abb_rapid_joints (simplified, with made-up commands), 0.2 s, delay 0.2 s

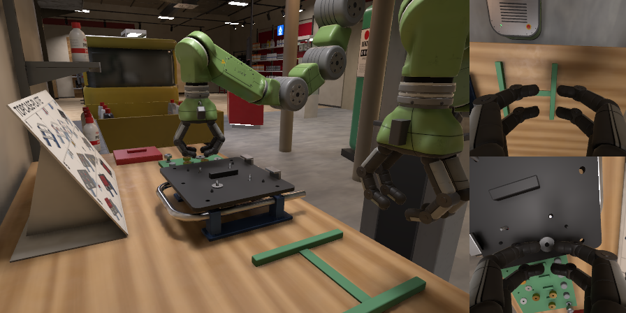R joints -5 17 31 69 110 159 128, 565 -155 93, 0 -1 -100, 97 -22 0, 18, tips 18 -17 131, 18 16 131, -18 11 130, -18 -13 130. L joints 18 -28 80 63 65 -154 -42, 433 311 112, 0 0 -100, -1 100 0, 24, tips 18 20 131, 18 -20 131, -18 -20 131, -18 20 130. Torso joints 766. Base. Camera 818 536 302, -44 -85 -28, -89 46 0
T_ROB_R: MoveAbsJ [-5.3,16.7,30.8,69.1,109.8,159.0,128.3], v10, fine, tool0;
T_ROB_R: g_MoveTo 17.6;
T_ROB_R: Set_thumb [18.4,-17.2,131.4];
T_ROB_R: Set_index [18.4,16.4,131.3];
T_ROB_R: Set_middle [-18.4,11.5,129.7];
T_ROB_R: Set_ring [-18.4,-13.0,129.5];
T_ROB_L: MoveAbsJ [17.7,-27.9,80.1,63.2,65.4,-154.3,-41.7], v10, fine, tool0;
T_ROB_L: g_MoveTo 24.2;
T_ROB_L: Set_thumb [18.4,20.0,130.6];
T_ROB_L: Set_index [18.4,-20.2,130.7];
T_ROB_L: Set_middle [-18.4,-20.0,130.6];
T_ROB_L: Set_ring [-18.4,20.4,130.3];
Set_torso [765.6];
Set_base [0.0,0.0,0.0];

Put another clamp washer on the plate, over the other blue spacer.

T_ROB_R: MoveAbsJ [-9.0,23.4,22.3,69.3,115.0,153.7,136.0], v200, fine, tool0;
T_ROB_R: g_MoveTo 2.8;
T_ROB_R: Set_thumb [18.4,-13.2,129.4];
T_ROB_R: Set_index [18.4,10.4,129.3];
T_ROB_R: Set_middle [-18.4,9.9,128.6];
T_ROB_R: Set_ring [-18.4,-10.5,128.5];
T_ROB_L: MoveAbsJ [17.8,-28.1,80.3,63.3,65.5,-154.4,-41.7], v10, fine, tool0;
T_ROB_L: g_MoveTo 24.3;
T_ROB_L: Set_thumb [18.4,20.8,130.1];
T_ROB_L: Set_index [18.4,-20.4,130.9];
T_ROB_L: Set_middle [-18.4,-20.7,130.5];
T_ROB_L: Set_ring [-18.4,21.0,130.4];
Set_base [-0.1,-0.1,0.0];
